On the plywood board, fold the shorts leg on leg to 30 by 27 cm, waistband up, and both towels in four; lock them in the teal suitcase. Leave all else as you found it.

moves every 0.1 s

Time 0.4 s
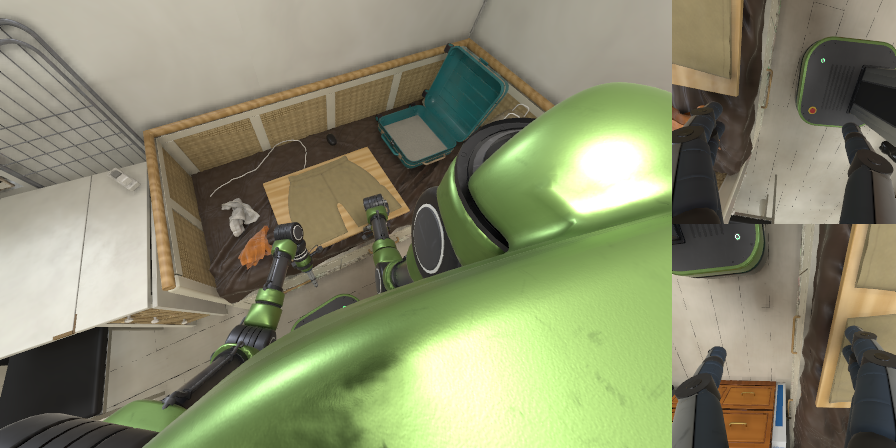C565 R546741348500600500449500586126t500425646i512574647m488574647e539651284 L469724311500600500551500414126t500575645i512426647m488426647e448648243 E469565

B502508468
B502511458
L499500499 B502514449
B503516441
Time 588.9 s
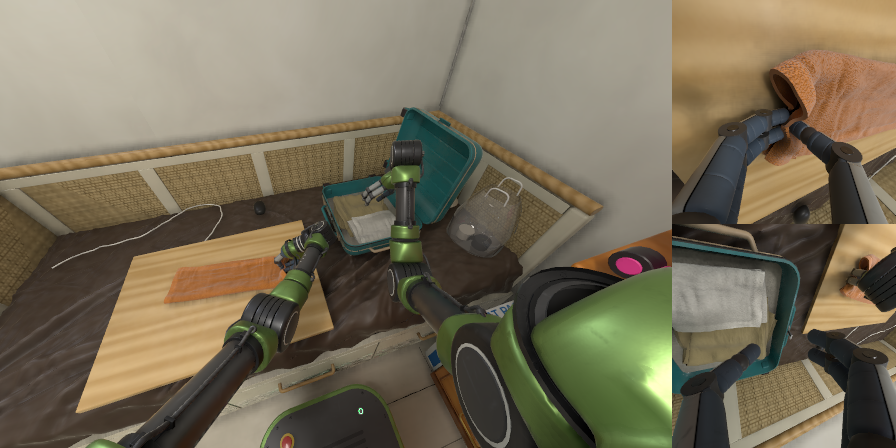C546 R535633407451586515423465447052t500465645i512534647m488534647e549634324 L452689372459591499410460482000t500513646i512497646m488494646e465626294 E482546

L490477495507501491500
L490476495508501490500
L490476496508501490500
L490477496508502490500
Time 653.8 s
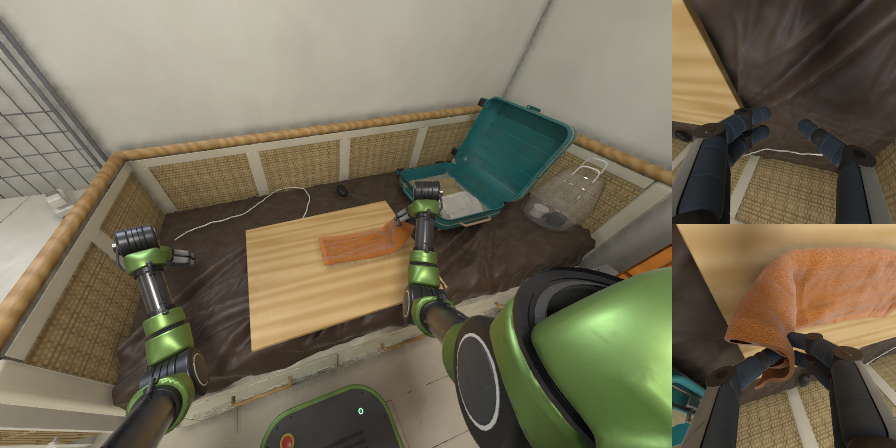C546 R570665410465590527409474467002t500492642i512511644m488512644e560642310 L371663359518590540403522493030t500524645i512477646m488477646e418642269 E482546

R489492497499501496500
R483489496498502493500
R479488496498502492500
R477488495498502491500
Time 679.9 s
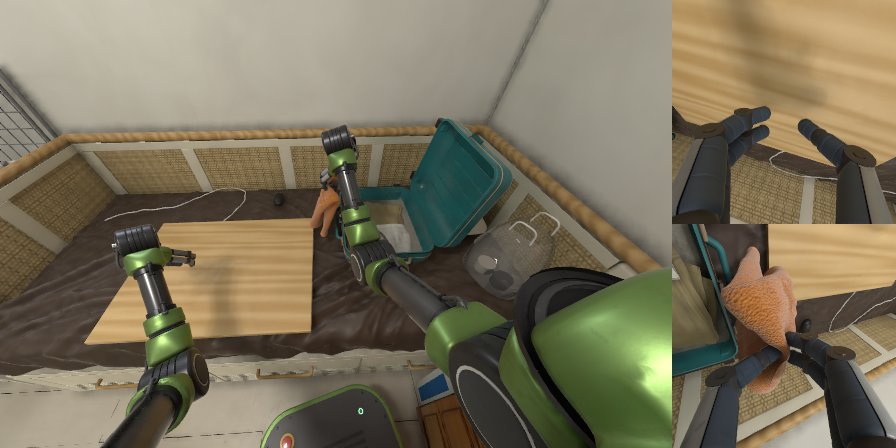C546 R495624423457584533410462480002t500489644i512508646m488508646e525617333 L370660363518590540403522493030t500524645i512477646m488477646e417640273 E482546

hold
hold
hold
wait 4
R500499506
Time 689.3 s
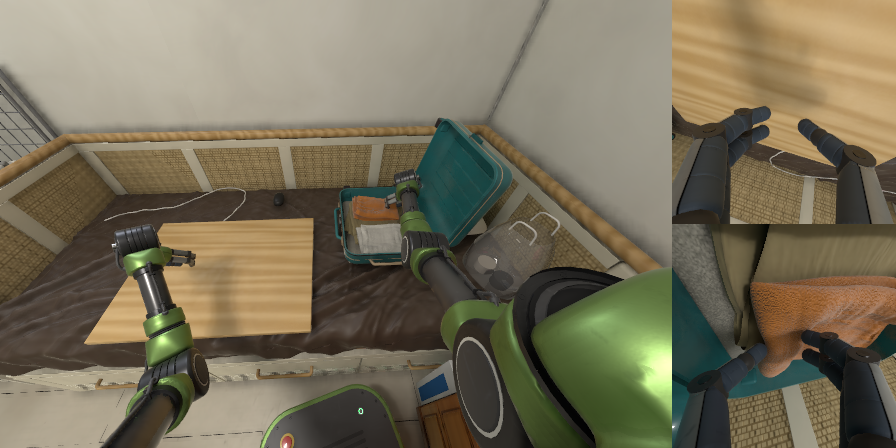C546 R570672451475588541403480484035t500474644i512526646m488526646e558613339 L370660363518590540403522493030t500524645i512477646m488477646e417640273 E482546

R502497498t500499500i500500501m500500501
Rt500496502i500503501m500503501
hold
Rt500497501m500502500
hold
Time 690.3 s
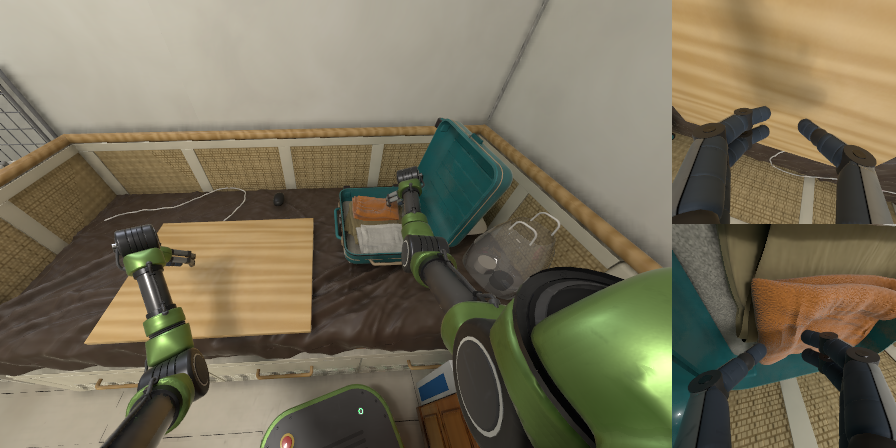C546 R570667449474587542404480483038t500472646i512527647m488527647e558616337 L370660363518590539403522493030t500524645i512477646m488477646e417640273 E482546

R499459483
R498457480500500502500
R496457476500500501500
R494456472
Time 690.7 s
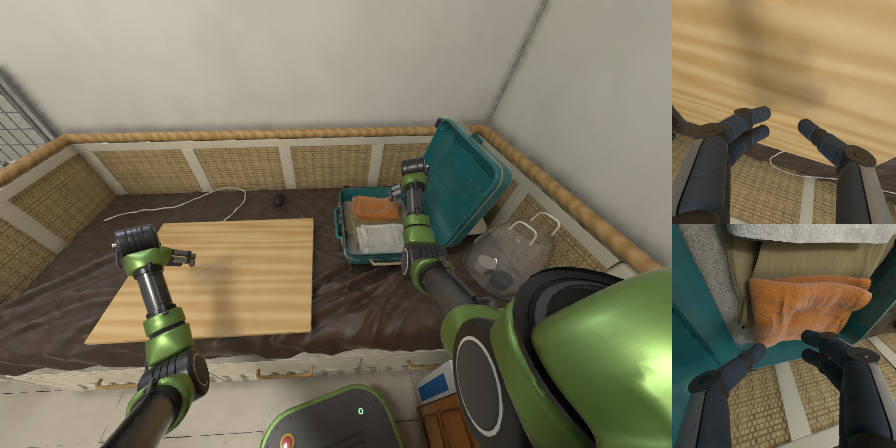C546 R570654444473587542404478483038t500472646i512527647m488527647e558621333 L370660363518590539403522493030t500524645i512477646m488477646e417640273 E482546

R491458469
R489460467
R487464466
R486468466
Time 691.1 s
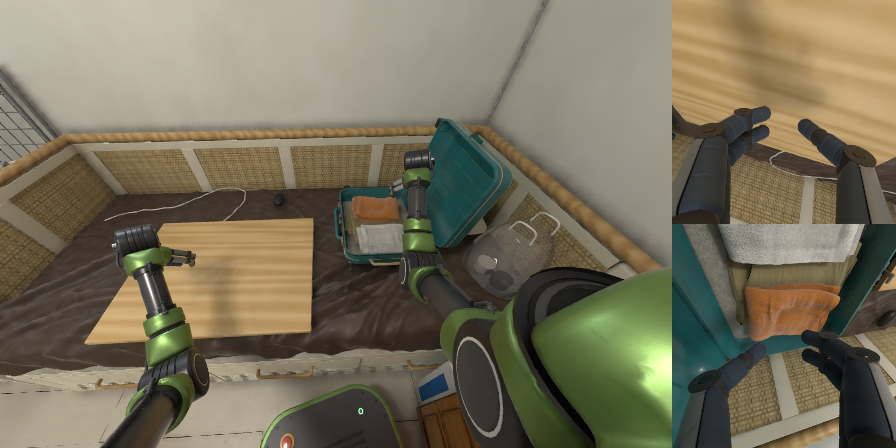C546 R567645436473587542404478482038t500472646i512527647m488527647e559629332 L371664363517590540403522492030t500524645i512477646m488477646e419644274 E482546

R486473467
R488478471
R492486480
R496492489
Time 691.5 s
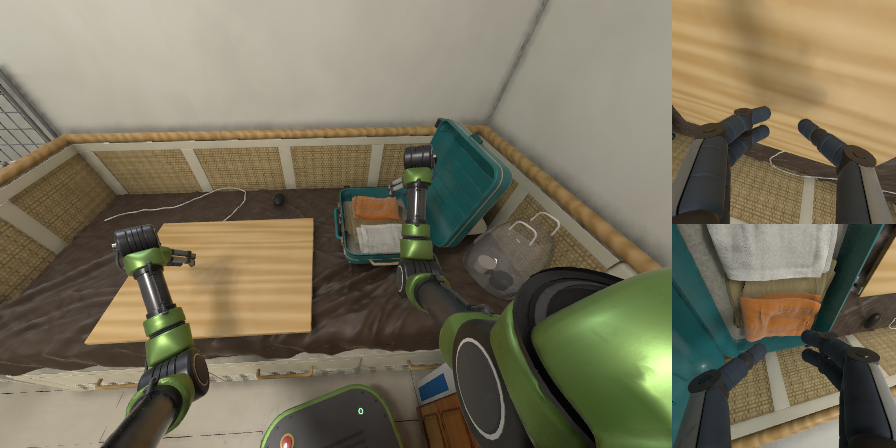C546 R564637427473587542404478482038t500472646i512527647m488527647e557633329 L371664363517590540403522492030t500524645i512477646m488477646e419644274 E482546

hold
hold
hold
R500490498501501499500
R500480496503501497500
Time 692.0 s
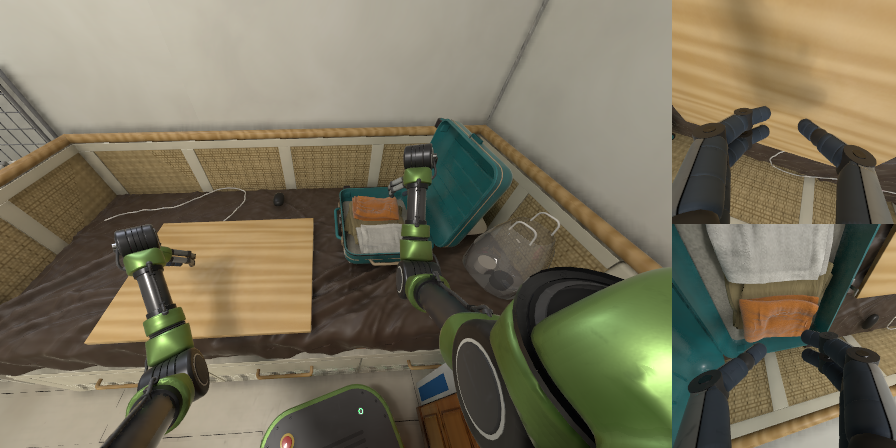C546 R563636426473587541404478482038t500472646i512527647m488527647e557633329 L371664363517590540403522492030t500524645i512477646m488477646e419644274 E482546

R501471495504502495500
R502466494505503494500
R503463493505504493500
R504460493506504493500
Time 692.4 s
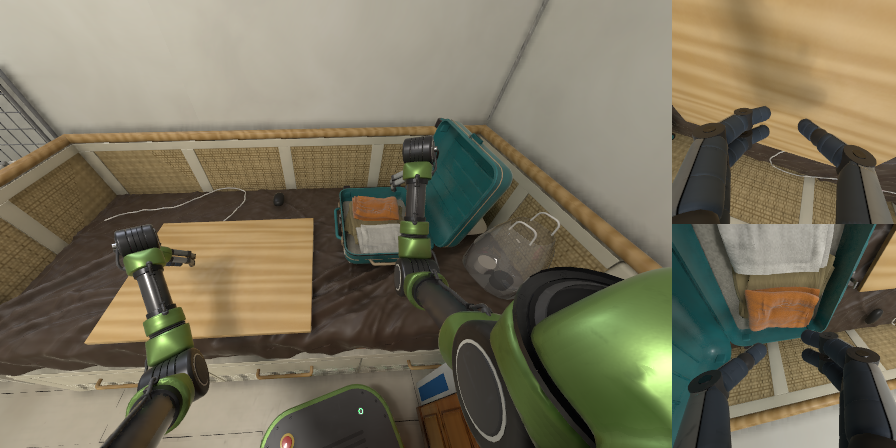C546 R564627424479586546402485484038t500472646i512527647m488527647e555632330 L371664363517590540403522492030t500524645i512477646m488477646e419644274 E482546

R506457493506504492500
R508456493507504492500
R510454494507505491500
R511453495507505491500
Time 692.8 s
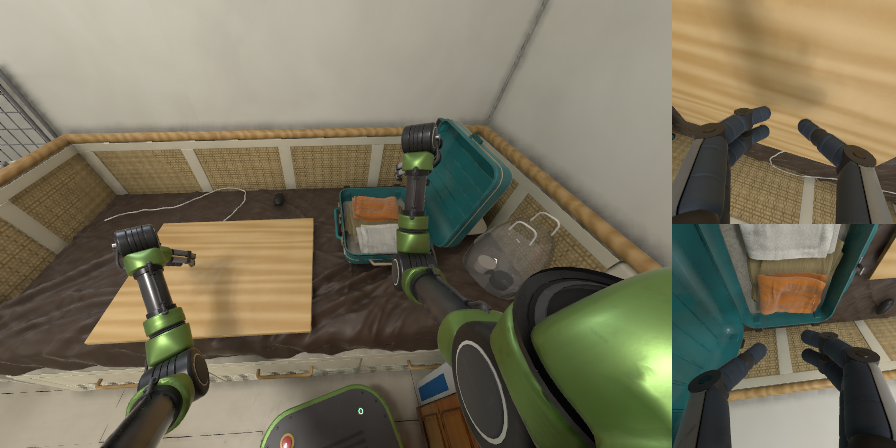C546 R566613423489584553401495488038t500472646i512527647m488527647e554629333 L371664363517590540403522492030t500524645i512477646m488477646e419644274 E482546

R513452496506504491500
R515451497506503491500
R519449498504502492500
R523447499503501492500
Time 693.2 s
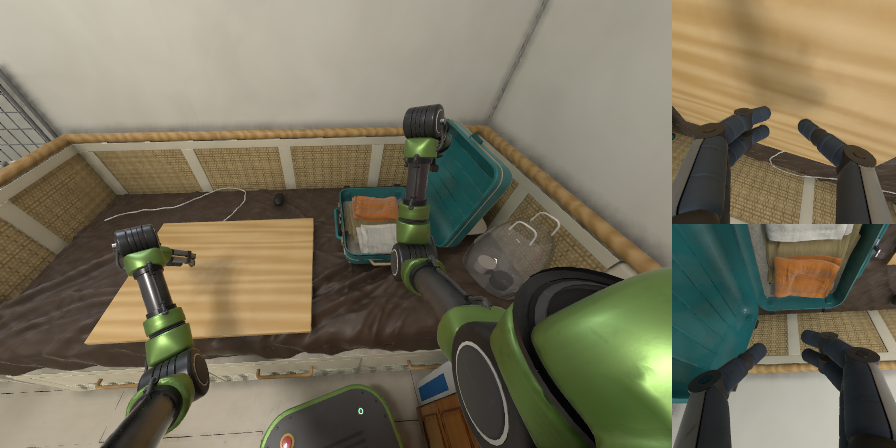C546 R571597422499581559400505492038t500472646i512527647m488527647e553623337 L371664363517590540403522492030t500524645i512477646m488477646e419644274 E482546

R528447500502501492500
R532449500502500492500
R535453500503500493500
R538458500502500493500
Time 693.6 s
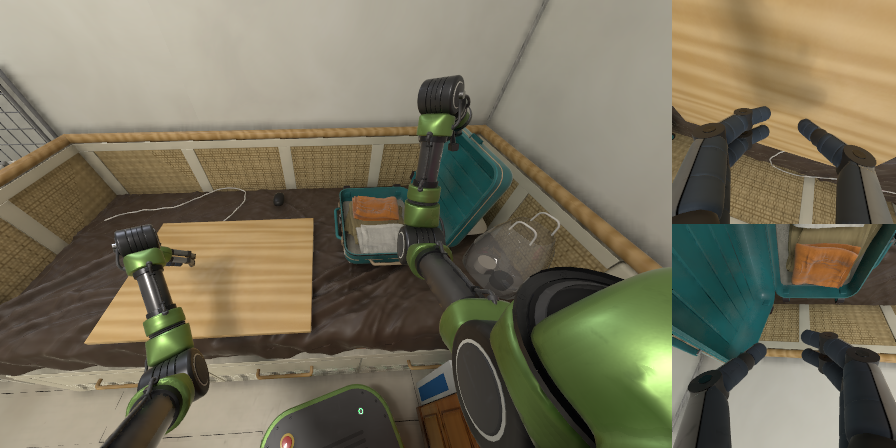C546 R581581422506579561401514492038t500472646i512527647m488527647e557613343 L371664363517590540403522492030t500524645i512477646m488477646e419644274 E482546

R538466501502500494500
R539473501501500495500
R539480502500500497500
R540484503498500499500
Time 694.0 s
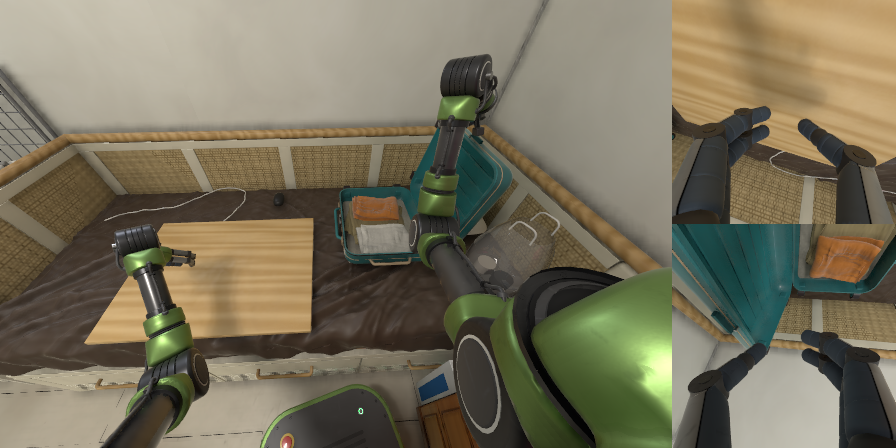C546 R593572423511578561402519492038t500472646i512527647m488527647e564607346 L371664363517590540403522492030t500524645i512477646m488477646e419644274 E482546

R540488504497501500500
R540489505497501501500
R539492505498501501500
R539493505498501501500
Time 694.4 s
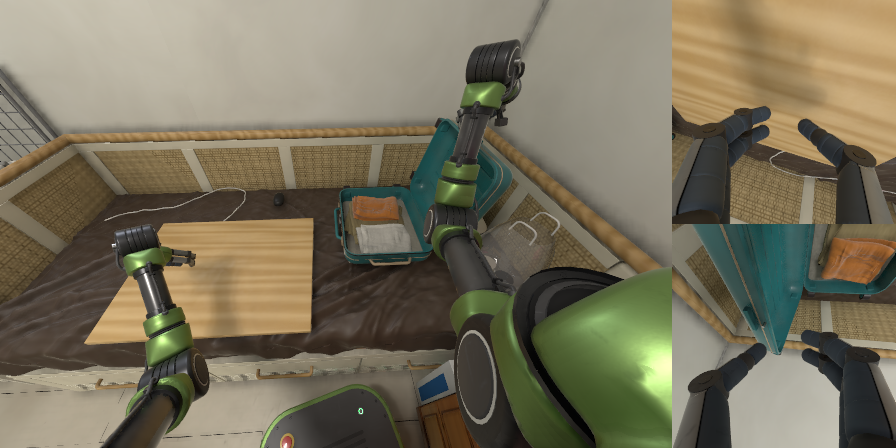C546 R606568425511580559402518493038t500472646i512527647m488527647e573600347 L371664363517590540403522492030t500524645i512477646m488477646e419644274 E482546

R536495504498500501500
R532496504498500501500
R522497502
hold
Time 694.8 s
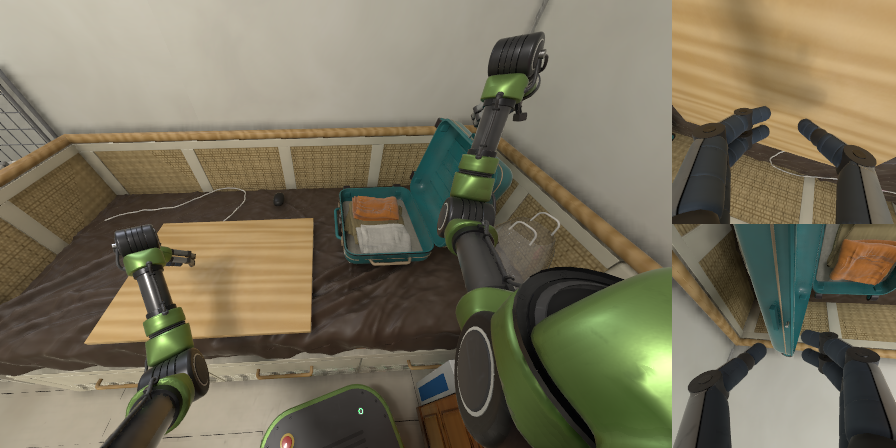C546 R616567427510582557402517492038t500472646i512527647m488527647e579595347 L371664363517590540403522492030t500524645i512477646m488477646e419644274 E482546

hold
R500499499
hold
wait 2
R499498499e499500501 L500499499e499502502
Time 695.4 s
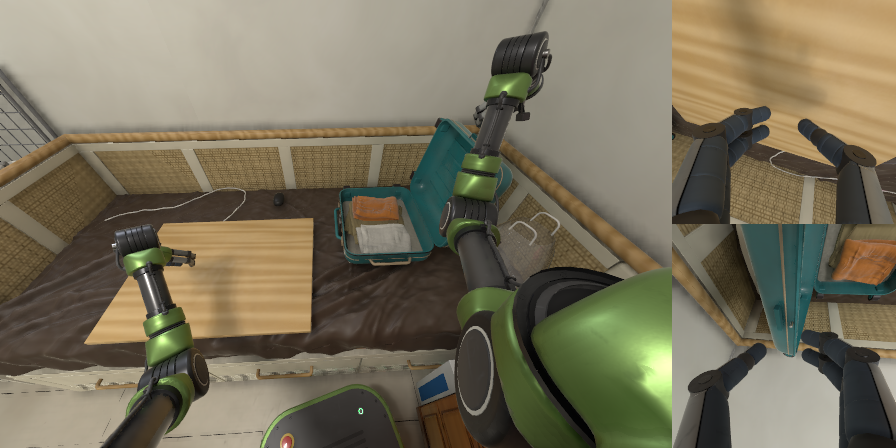C546 R618567427510582557402517492038t500472646i512527647m488527647e580595347 L371664363517590540403522492030t500524645i512477646m488477646e419644274 E482546

Re499500502 Le498505503
Re500501504 Le497508505
Re500502504 Le496511506
R500497498e501502505 L499498499e496514508
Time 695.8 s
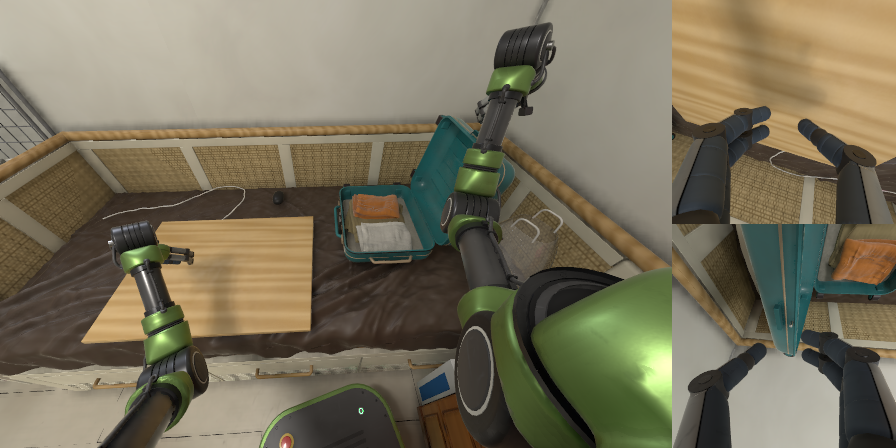C547 R616563422510582557402517493038t500472646i512527647m488527647e577592343 L368660361518590540403522493030t500524645i512477646m488477646e415642272 E482546

R500498498e501503505 Le495516509
Re501503506 Le494518510
Re500503505 Le494518510
Re500502505 L500499499e494518511
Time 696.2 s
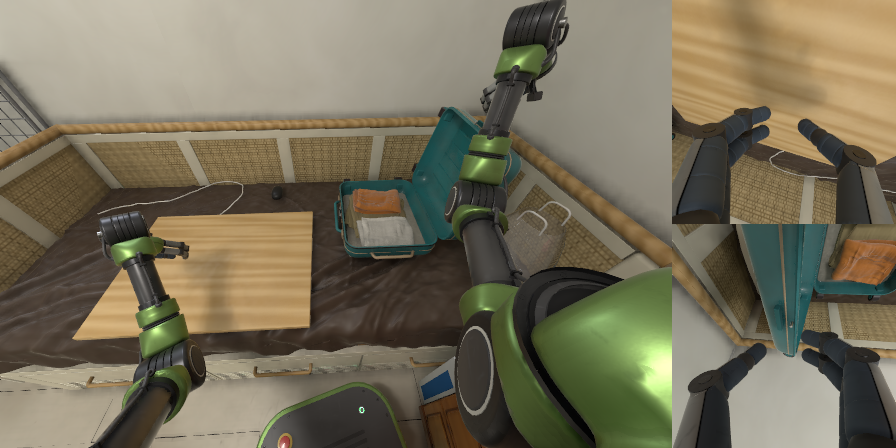C546 R615553424510582556402517493038t500472646i512527647m488527647e577582346 L367650362517590540403522493030t500524645i512477646m488477646e413638276 E482546

Re500502504 Le494517510
Re500502504 Le495516510
Re499502503 Le495514509
R499499499e499502502 L500500499e496512508
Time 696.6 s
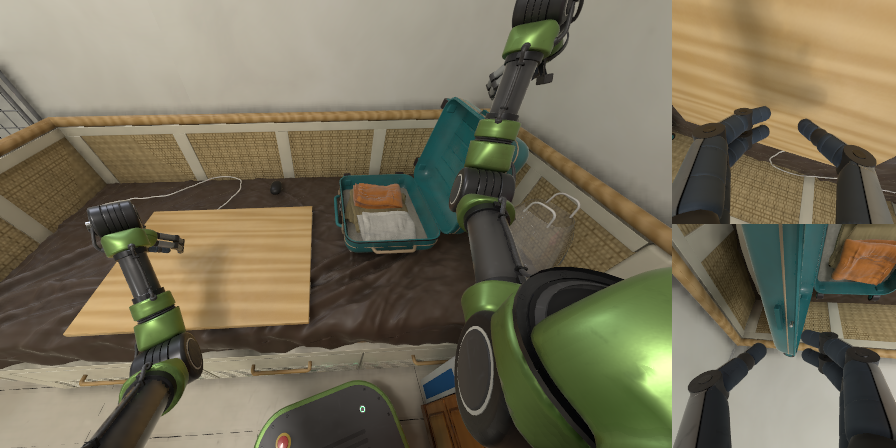C546 R614546424509582557402517492038t500472646i512527647m488527647e578577347 L368643359517590540403522491030t500524645i512477646m488477646e413637276 E482546

Re499502502 Le497509506
R499500499
hold
hold
R500499498
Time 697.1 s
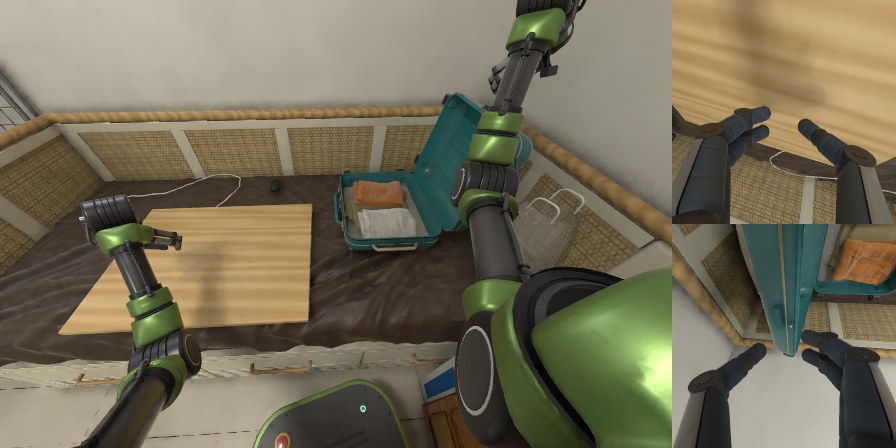C546 R618545419510582557402517493038t500472646i512527647m488527647e581575343 L372642356517590540403522492030t500524645i512477646m488477646e414637275 E482546

hold
hold
R501502500500500503500t500501500i500499500
R503505502500501507500t500508498i500494499m500494499
R506509504500501510500t500504500i500496500m500497500
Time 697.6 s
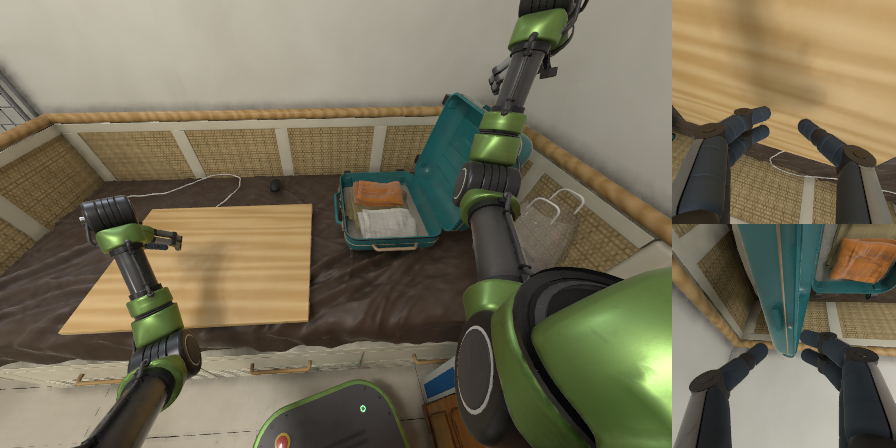C546 R619546420507582556401513493032t500476645i512524646m488525646e582575343 L372642356517590540403522492030t500524645i512477646m488477646e414637275 E482546

R508511505500500513500t500507498i500494499m500494499
R509513505500500515500t500517494i500486496m500486496
R510514506500500516500t500503499i500497499m500497499
R510515506500500517500t500495502i500503501m500502501
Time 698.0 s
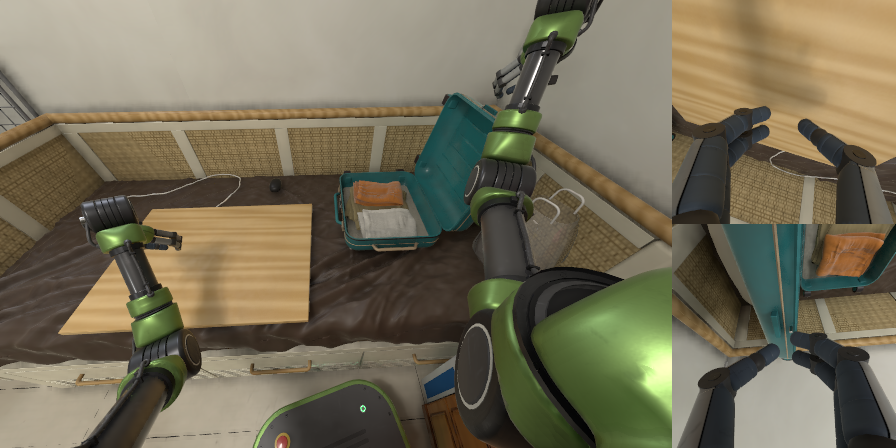C546 R621550422496583556400499493012t500487642i512515644m488516644e587573341 L372642356517590540403522492030t500524645i512477646m488477646e414637275 E482546

R510515507500500517500t500490504
R510515506500500516500
R509514506500501515500
R508512505500501514500
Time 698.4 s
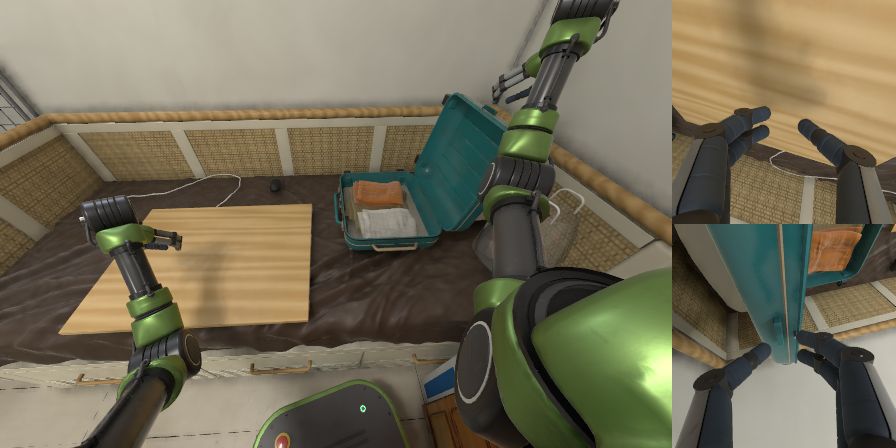C546 R624555424481581556402481494027t500477645i512522646m488521646e592570339 L372642356517590540403522492030t500524645i512477646m488477646e414638275 E482546

R506510504500500512500
R504506502500500508500
hold
hold
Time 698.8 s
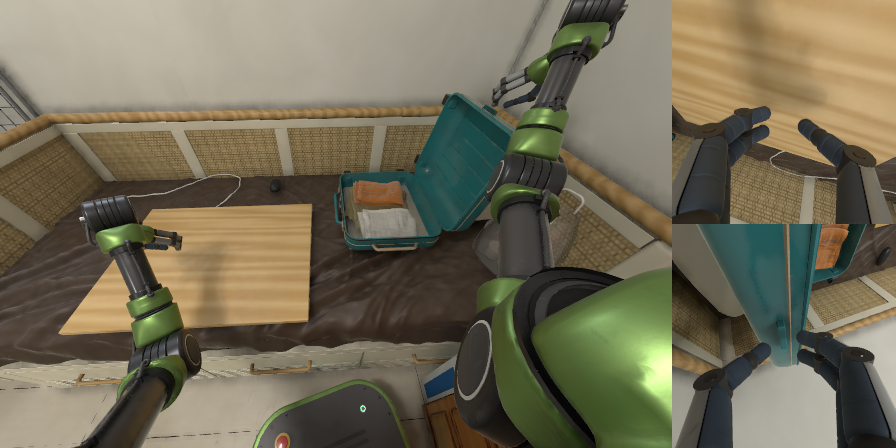C546 R626558426472578556405470494028t500477645i512522646m488522646e595568337 L371642356517590540403522492030t500524645i512477646m488477646e414637275 E482546

hold
hold
Rt500505500i500495500m500496500
R499501499
R498503499t500502500i500499500m500499500
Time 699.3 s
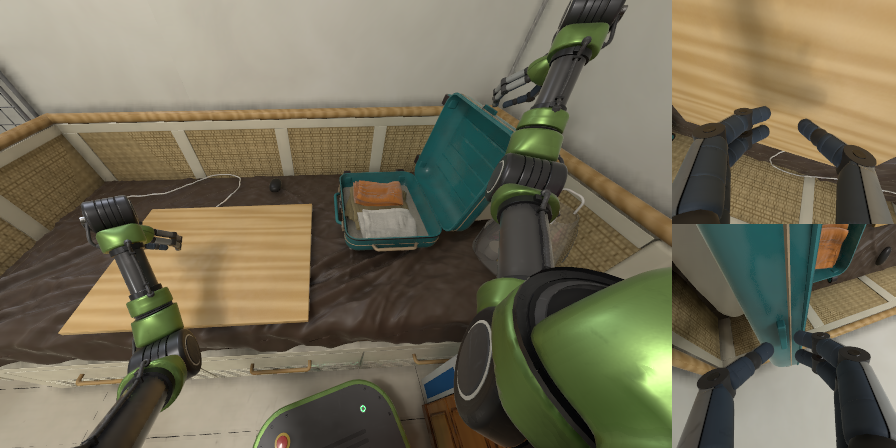C546 R626558426472578556405470494021t500481645i512518646m488519646e595568337 L371642356517590540403522492030t500524645i512477646m488477646e414637275 E482546

R498504499t500507498i500495499m500495499
R498504499t500501500i500499500m500498500
R498503499t500507498i500495499m500496499
R498504499t500498501i500500501m500500501
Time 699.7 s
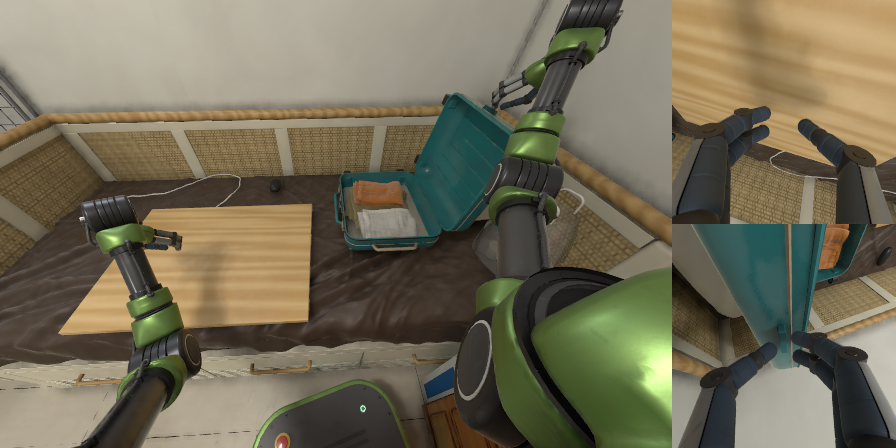C546 R625560426472578556405470494014t500485644i512516646m488516646e595570337 L371642356517590540403522492030t500524645i512477646m488477646e414637275 E482546

R498504499
R498505500
R498504500i500501500
R498504499
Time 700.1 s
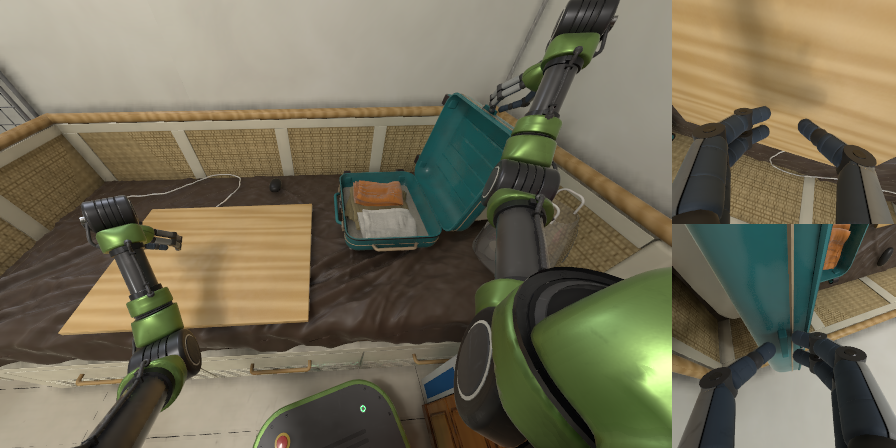C546 R625562426472578556405470494018t500482646i512517647m488517647e595572338 L371642356517590540403522492030t500524645i512477646m488477646e414637275 E482546

R498503499
R498503499
hold
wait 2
Rt500505500i500495500m500494500
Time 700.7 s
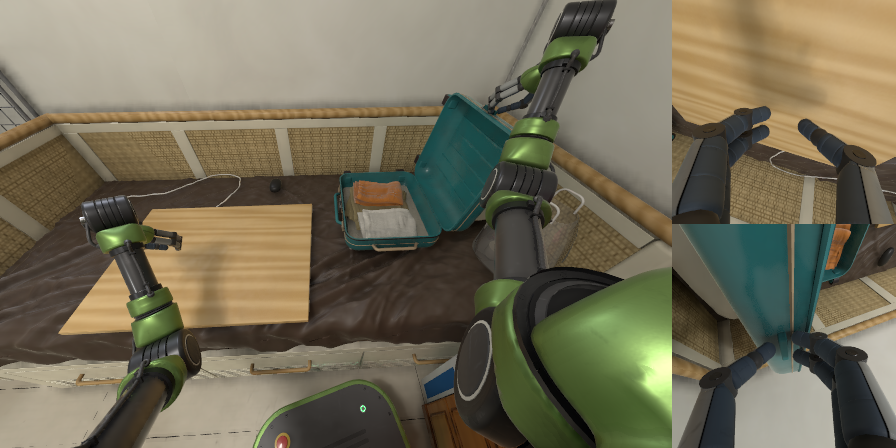C546 R625563426472578556405470494018t500482646i512517646m488517647e595573338 L372642356517590540403522492030t500524645i512477646m488477646e414638275 E482546

hold
Rt500505500m500494500
Rt500505500i500494500m500494500 L500500500
Rt500501500i500494500m500494500
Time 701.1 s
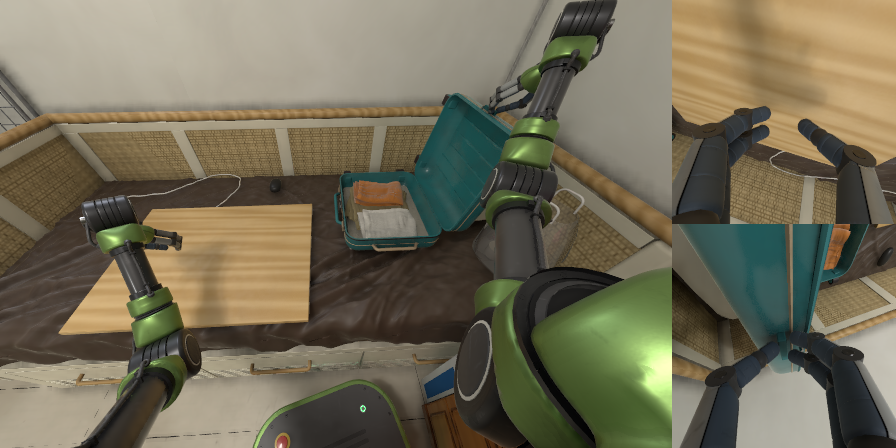C546 R624563426472578556405470494009t500486646i512515647m488511647e595573338 L372642356517590540403522492030t500524645i512477646m488477646e414638275 E482546

Rm500494500
Ri500493499
Ri500493499
Ri500493499
Rt500502499i500498499m500499499
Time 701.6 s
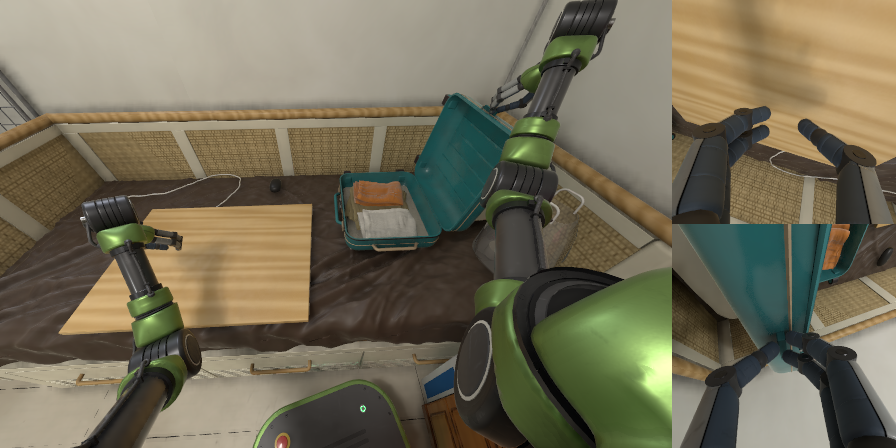C546 R624562426472578556405470494004t500486646i512510648m488505647e595573338 L372642357517590540403522492030t500524645i512477646m488477646e415637275 E482546

Rt500508497i500494497m500495497
Rt500513494i500490495m500491495
Rt500515493i500487494m500489495
hold
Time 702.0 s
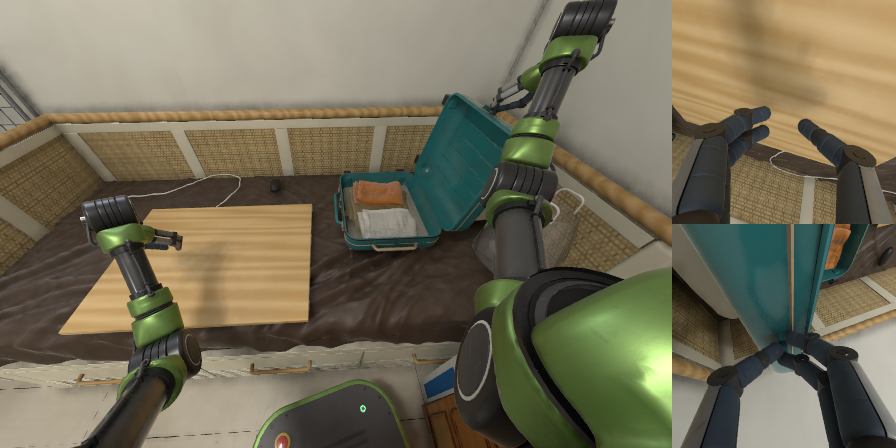C546 R625563426472578556405470494000t500491644i512510647m488498644e595573338 L372642357517590540403522492030t500524645i512477646m488477646e414637275 E482546

Rt500511495i500486494
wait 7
R497500498500499499500
R492499498500499498500
R487498498500499497500
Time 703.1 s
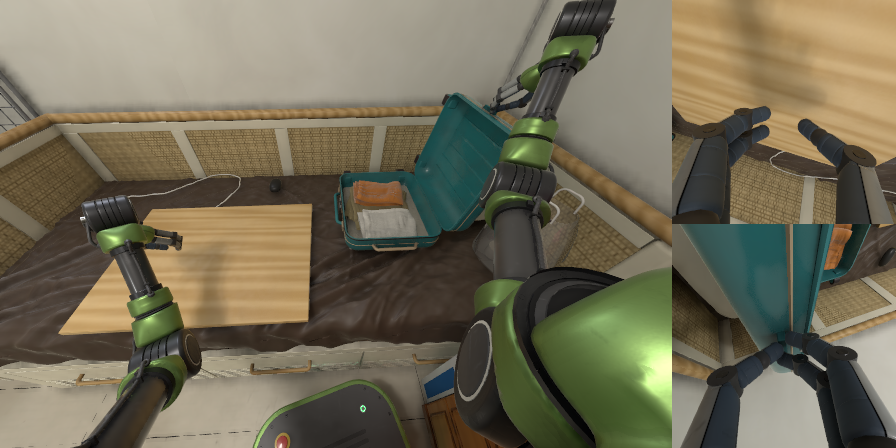C546 R624562426473578556404472494000t500491644i512509647m488498644e594573338 L372642357517590540403522492030t500524645i512477646m488477646e414637275 E482546

R481498498500500496500t500509496m500496498
R477498497500500495500t500505499i500491496m500499500
R474498497500500494500t500501500i500494497m500502501
R472499497500499494500
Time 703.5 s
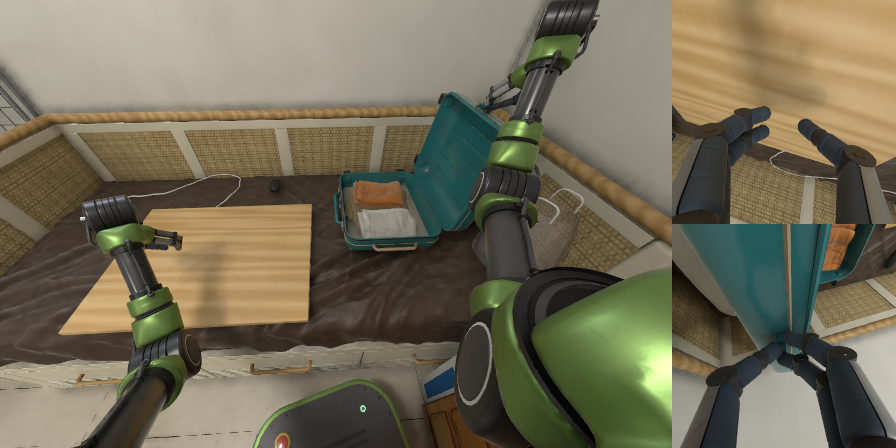C546 R618561426478579557403478494000t500489645i512509646m488499644e590576340 L371642357517590540403522492030t500524645i512477646m488477646e414637275 E482546

R470500497500499494500i500495498
R469501497499499493500t500504499
R468501497499500493500
R467502497499500493500
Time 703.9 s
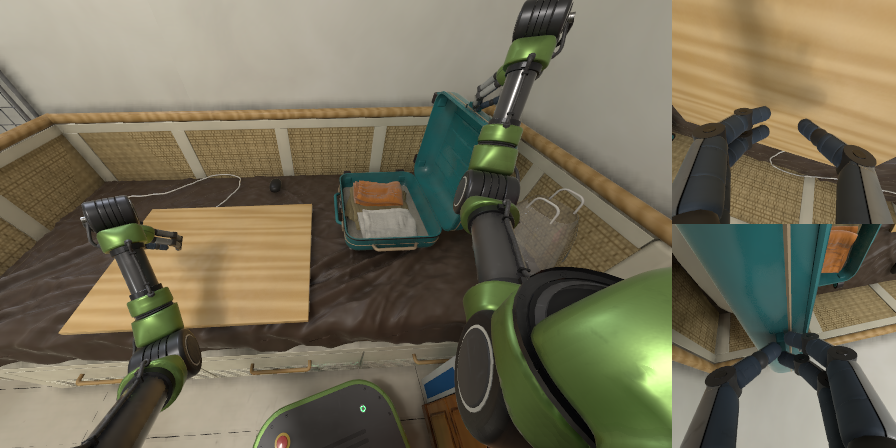C546 R609560425485581557401486494000t500488645i512509646m488499645e584580342 L372642357517590540403522492030t500524645i512477646m488477646e414637275 E482546

R468502497499500493500
R469502497499499493500
R470502497499499494500
R472502497500500494500
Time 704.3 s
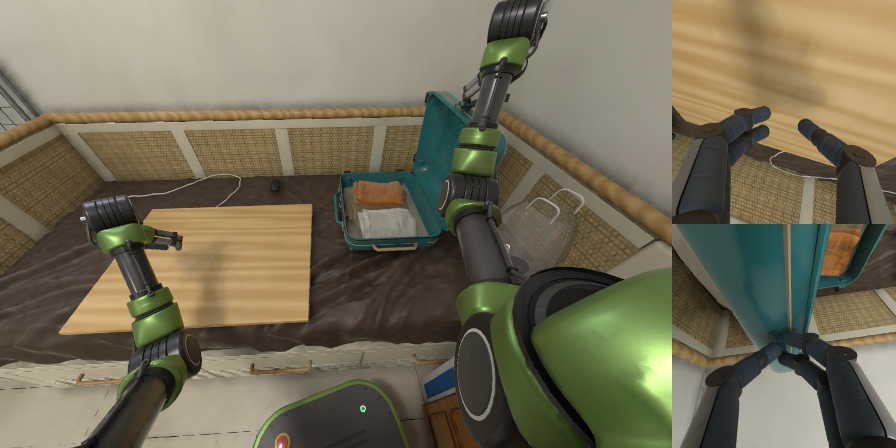C546 R600559425491581557400493493000t500488645i512509646m488499645e576583344 L372642357517590540403522492030t500524645i512477646m488477646e415638275 E482546

R474502497500500495500
R476502497500500495500
R480502497499500496500
R484502497499500497500
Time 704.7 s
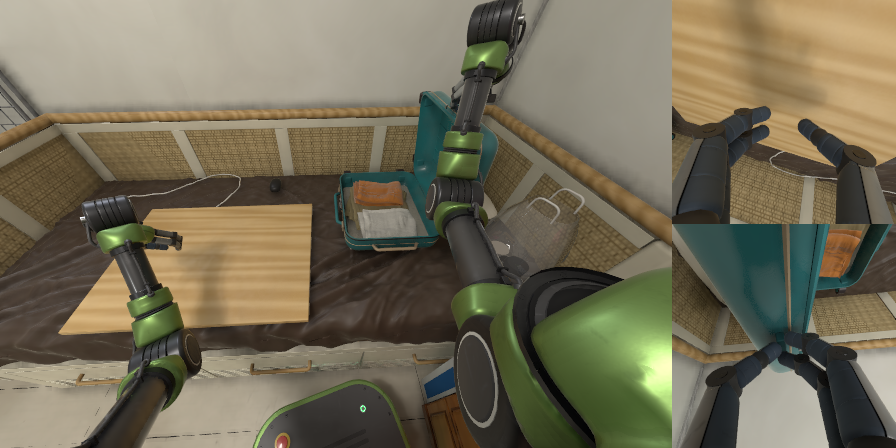C546 R593559424496581558400499494000t500488645i512509647m488500645e570586345 L372642357517590540403522492030t500524645i512477646m488477646e415637275 E482546

R490502498499500498500
hold
R498501498
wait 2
R497502498
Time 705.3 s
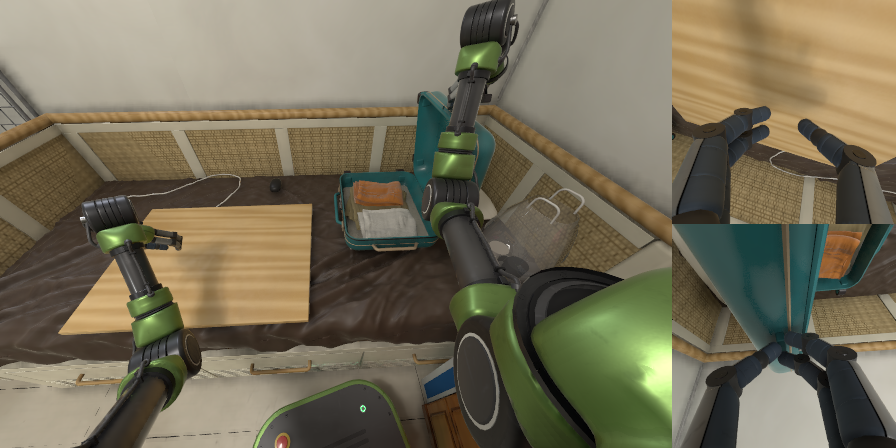C546 R592559424497582558400501494000t500488645i512509647m488500645e568586345 L372642356517590540403522492030t500524645i512477646m488477646e415637275 E482546

R493502498500500498500
R488504497500500497500
R484506497500500496500
R482508497499500495500
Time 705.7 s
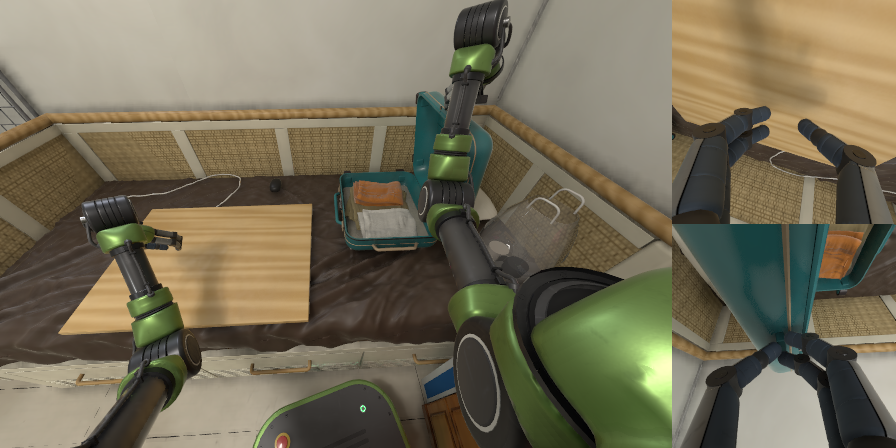C546 R589560424499581558400504494000t500488645i512509646m488500645e565588345 L372642356517590540403522492030t500524645i512477646m488477646e414637275 E482546

R481510497499500495500
R479512497499500494500
R477513497500500494500
R476515497499500493500
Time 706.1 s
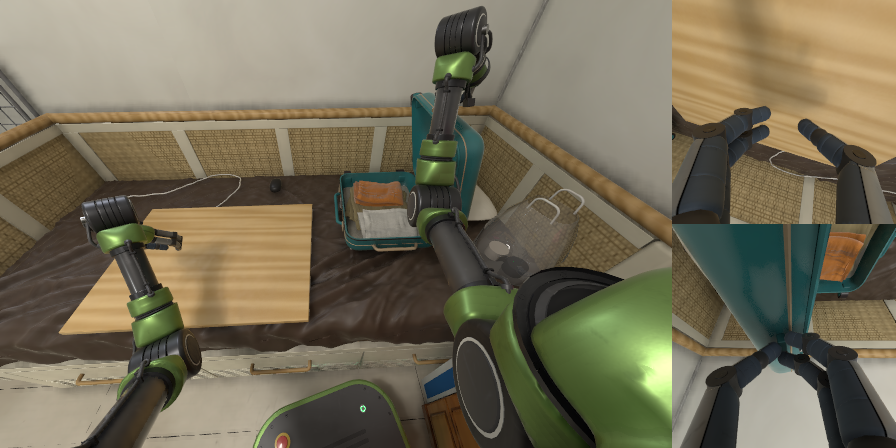C546 R583561424504581559401510494000t500488645i512509646m488500645e559591345 L372642357518590540403522492030t500524645i512477646m488477646e415638275 E482546

R476517497499500493500i500493498
R475519497499500492500t500507498i500494498m500499500
R474520497499500492500
R473521498498500492500t500509497i500493498m500498499
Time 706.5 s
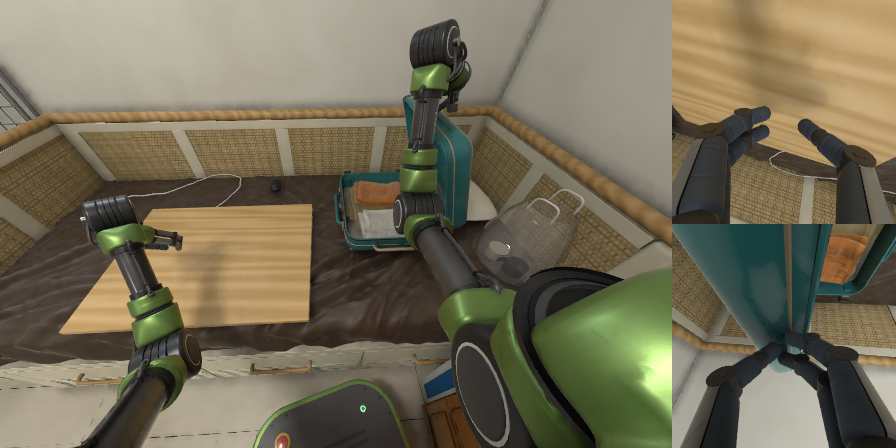C546 R574563423511579560402518494000t500489645i512510646m488499645e552596344 L372642357518590540403522492030t500524645i512477646m488477646e415638275 E482546

R472523498498500491500
R472524497498500491500t500509496i500490497m500497498
R471524497499500490500t500510496m500496498
R472525497499500490500
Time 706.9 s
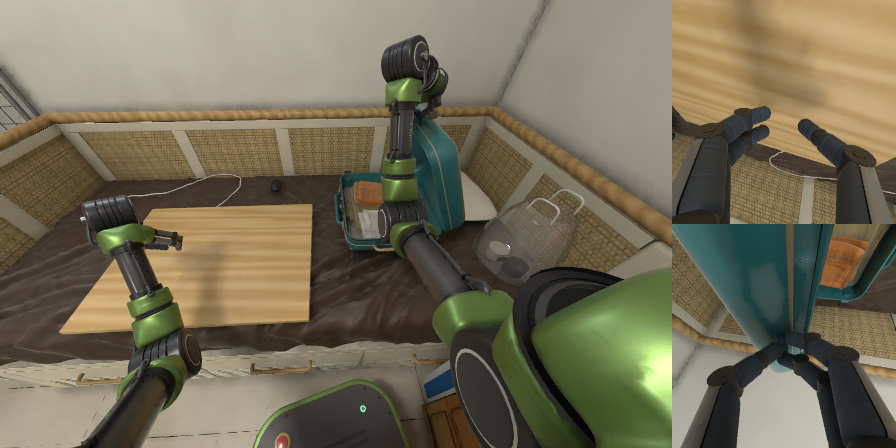C546 R562564425518578560404527494000t500490645i512511646m488499644e541598345 L370640360518590540403522493030t500524645i512477646m488477646e413635278 E482546

R472525497499500490500t500511495i500488496m500496498
R472525497498500490500
R473525497498501490500t500513494i500487495m500495497
R473525497499501490500
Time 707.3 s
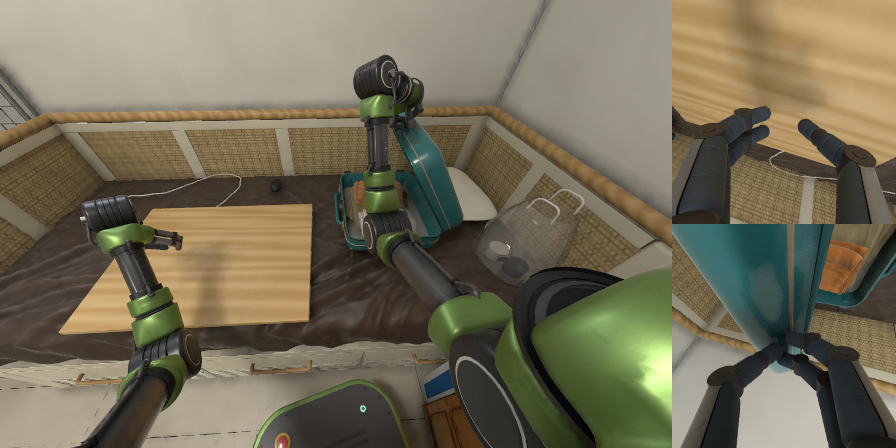C546 R554572422526575560407537494000t500490644i512511646m488498644e534607338 L372642357518590540403522492030t500524645i512477646m488477646e415638275 E482546

R474524496499501490500
R474524497499500490500
R475523497499500491500
R476522497500500491500
